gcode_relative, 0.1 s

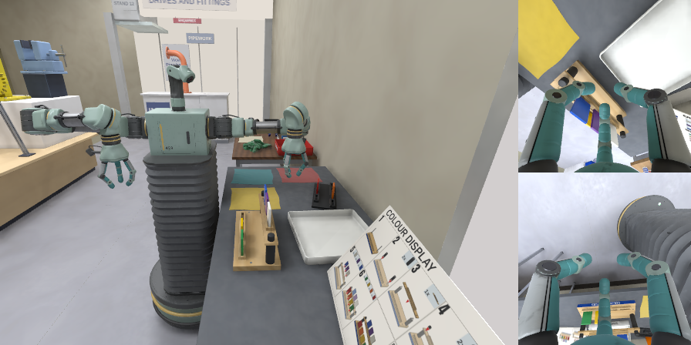R 401 -149 230, 0 1 -100, -79 61 0, 44, tips 0 -30 146, 26 15 147, -26 15 146. L 340 512 237, 1 0 -100, 14 99 1, 34, tips 0 25 147, 22 -12 146, -22 -12 147. Base. Camera 1294 307 617, -93 7 -37, 7 100 1

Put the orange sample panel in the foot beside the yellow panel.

T1 G91 G1 X0.0 Y0.0 Z0.0 A0.0 B0.0 C0.0 S44.1
T2 G91 G1 X-12.5 Y16.5 Z-3.5 A-0.1 B-0.1 C-0.7 S33.4
